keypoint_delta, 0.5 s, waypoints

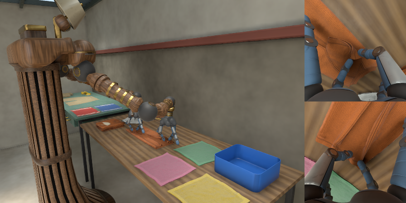R 88 611 1433, -11 99 -7, 89 13 44, 27, tips 0 -23 179, 145 0 158, 0 23 179, -145 0 158. L -175 608 1663, -11 99 -7, -82 -13 -56, 28, tips 0 24 179, 141 0 162, 0 -24 179, -145 0 159. Base. Camera 649, -1 22 98, 100 4 0

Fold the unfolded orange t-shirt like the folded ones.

R478505486470490482499505496t500491500i500500500m500509500r499500500 L481505487473490480498504497t500508500i506500495m500492500r499500498
